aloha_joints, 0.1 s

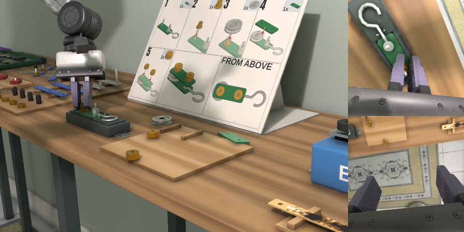R joints 41 16 -61 99 -123 84 -28, 446 36 306, -5 40 -92, 100 5 -3, 94. L joints -52 -5 7 107 30 -42 113, 64 207 46, 31 -25 -91, -63 -78 0, 10. Torso joints 636. Camera 940 -272 291, -74 61 -28, 65 76 -4
[-0.903, -0.081, 0.120, 1.860, 0.526, -0.728, 1.977, 0.11, 0.723, 0.285, -1.069, 1.721, -2.145, 1.460, -0.481, 1.00, 0.636]

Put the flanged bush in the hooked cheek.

[-0.904, -0.082, 0.120, 1.861, 0.524, -0.728, 1.977, 0.22, 0.723, 0.285, -1.069, 1.721, -2.145, 1.460, -0.481, 1.00, 0.635]
